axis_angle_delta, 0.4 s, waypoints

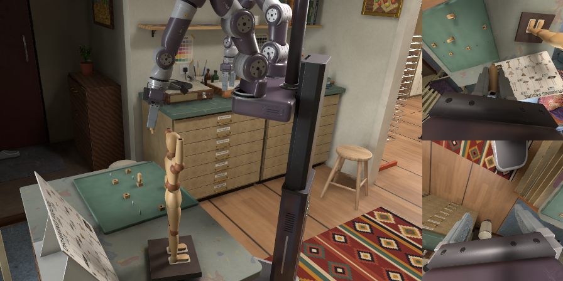R 306 -277 359, 0 0 -100, 0 100 0, 94. L 316 450 385, 14 15 -98, -49 87 7, 20. Base. Camera -294 1412 799, 35 -86 -39, -92 -39 4

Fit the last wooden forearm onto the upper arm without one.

right position: 0.0 0.0 0.0; rotation: -0.25 -0.97 0.06 0.1
left position: -6.9 5.6 6.2; rotation: 0.05 0.10 0.99 12.0; gripper: 1.4
base: 0.0 0.0 0.0
